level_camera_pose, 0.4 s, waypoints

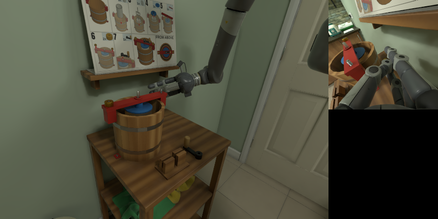R -20 242 707, -93 29 -22, -13 29 95, 0, tips 0 27 169, 30 11 189, 0 40 190, -30 11 189. Base. Camera 438, 2 42 91, 100 -5 0
R495561427407529478487529595000t500500500i500500500m500500500r500500500 B500500500

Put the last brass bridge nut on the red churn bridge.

R482578429409524467486556581000t500513487m500485500
